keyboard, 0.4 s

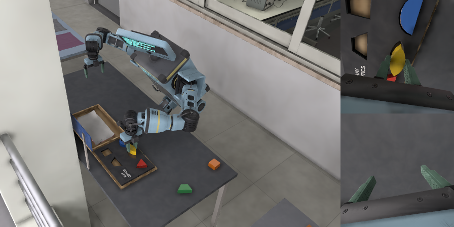R -442 1230 1851, 0 100 -1, 78 0 62, 110. L -132 1280 1214, 2 100 -2, 78 0 63, 32. Base. Camera 2153, 4 64 76, 100 -6 0

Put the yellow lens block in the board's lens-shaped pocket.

L> f23 x12
